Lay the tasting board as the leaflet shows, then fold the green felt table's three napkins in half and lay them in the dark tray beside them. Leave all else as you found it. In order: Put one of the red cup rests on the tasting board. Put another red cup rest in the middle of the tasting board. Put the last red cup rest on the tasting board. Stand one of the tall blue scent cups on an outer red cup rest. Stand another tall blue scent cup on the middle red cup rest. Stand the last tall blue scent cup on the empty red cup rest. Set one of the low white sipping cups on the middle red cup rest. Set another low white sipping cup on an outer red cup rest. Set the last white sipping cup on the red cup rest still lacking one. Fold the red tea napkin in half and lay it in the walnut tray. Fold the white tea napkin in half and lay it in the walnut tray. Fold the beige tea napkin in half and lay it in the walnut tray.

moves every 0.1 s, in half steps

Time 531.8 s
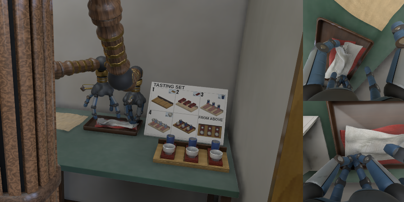C517 R484650640500600500443500582000t500492679i511500680m500507681r489500680e473565536 L440640642504600506413500550196t500635664i568500686m500391679r428500687e373561556

Lt500507496i487500501m500484493r512500501
Lt500506496i487500500m500486493r513500501
Lt500504497i487500499m500487493r512500500
Li487500499m500489493r513500500
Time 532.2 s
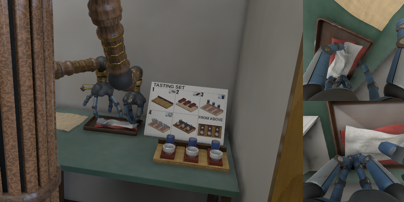C517 R484650640500600500443500582000t500492679i511500680m500507681r489500680e473565536 L440640642504600506413500550196t500643659i552500685m500373670r443500688e373561556

Lt500500499i488500499m500490493r513500499
Lt500499500i489500499m500491493r512500499
L496498498498500501500t500498501i489500499m500492494r512500499
L497500500497498503500t500497502i488500498r512500499
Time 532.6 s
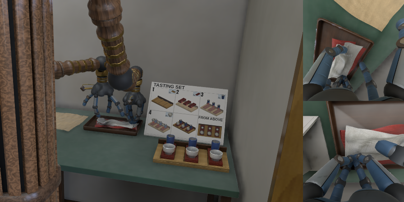C517 R484650640500600500443500582000t500492679i511500680m500507681r489500680e473565536 L440640642503600505413500550196t500641659i539500684m500363662r458500687e373561556

L497500503495498504500i488500498r512500498
L497500503493498503500i488500497r512500497
L497502503491496505500t500499500i488500497r513500497
L497500503491496505500i488500497r511500498
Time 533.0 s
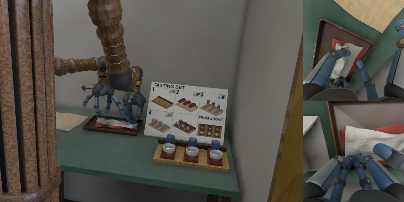C517 R484650640500600500443500582000t500492679i511500680m500507681r489500680e473565536 L439641643499600499412500548196t500639661i524500681m500361661r473500684e376557560

L496500501494498505500i491500497r511500497
L496498501495498504500r512500496
Lr511500496
hold
